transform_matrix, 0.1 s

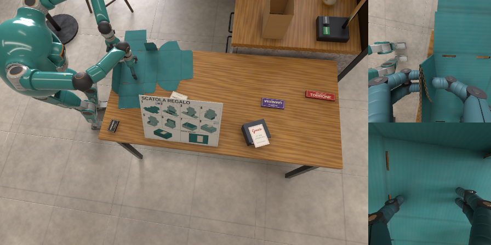R 557 -50 18, 0 1 -100, -12 99 1, 102, tips 0 -60 145, 12 59 146, -12 60 146. L 459 71 44, 1 -1 -100, 100 -7 1, 11, tips 0 13 123, 12 -16 126, -12 -16 126. Base. Camera 943 -912 1364, -6 34 -94, 100 -5 -8
right matrix: -0.992 -0.123 -0.002 0.557 -0.123 0.992 0.008 -0.050 0.001 0.008 -1.000 0.018; gripper: 0.102; thumb: 0.000 -0.060 0.145; index: 0.012 0.059 0.146; middle: -0.012 0.060 0.146
left matrix: 0.069 0.998 0.007 0.459 0.998 -0.069 -0.008 0.071 -0.008 0.007 -1.000 0.044; gripper: 0.011; thumb: 0.000 0.013 0.123; index: 0.012 -0.016 0.126; middle: -0.012 -0.016 0.126
base: 0.000 0.000 0.000

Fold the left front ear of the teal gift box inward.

right matrix: -0.991 -0.132 -0.014 0.555 -0.132 0.991 -0.005 -0.052 0.014 -0.003 -1.000 0.003; gripper: 0.087; thumb: 0.000 -0.055 0.146; index: 0.012 0.056 0.147; middle: -0.012 0.056 0.147
left matrix: 0.069 0.998 0.004 0.458 0.998 -0.069 -0.008 0.066 -0.007 0.005 -1.000 0.041; gripper: 0.007; thumb: 0.000 0.012 0.126; index: 0.012 -0.011 0.127; middle: -0.012 -0.012 0.127
